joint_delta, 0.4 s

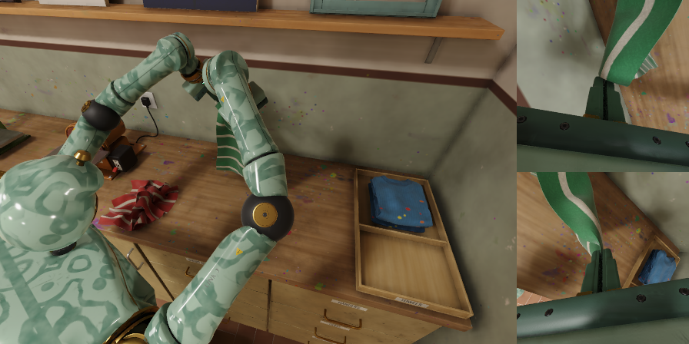R joints 134 13 -74 67 -138 124 -62, 610 -65 376, 51 8 -85, 82 -33 46, 2. L joints 133 16 -78 58 121 -116 -26, 669 128 375, 57 -4 -82, -79 27 -56, 2. Torso joints 219. Base. Camera 161 -432 738, 57 45 -68, 61 -79 -1

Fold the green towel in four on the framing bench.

R534501511499520547537499 L524471503432530441441499 B500500500
